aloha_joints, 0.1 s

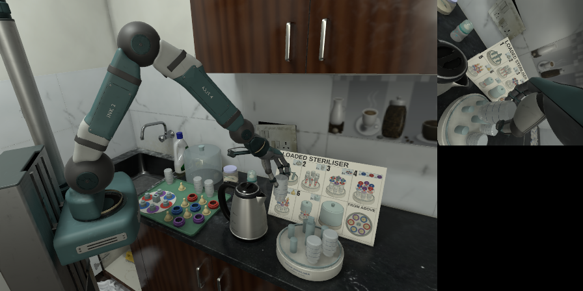R joints 4 25 117 -5 -36, 614 -47 307, 16 -37 -92, 91 41 -1, 40, tips 15 19 124, 24 73 125, 7 74 125. Torso joints 805. Base. Camera 164 -662 752, 33 86 -38, 92 -38 -7
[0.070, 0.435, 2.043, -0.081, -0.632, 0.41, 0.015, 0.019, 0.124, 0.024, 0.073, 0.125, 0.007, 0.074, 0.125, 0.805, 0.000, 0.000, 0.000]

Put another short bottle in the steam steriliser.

[0.143, 0.544, 2.003, -0.159, -0.637, 0.26, 0.015, 0.029, 0.122, 0.024, 0.069, 0.124, 0.007, 0.069, 0.124, 0.805, 0.000, 0.000, 0.000]
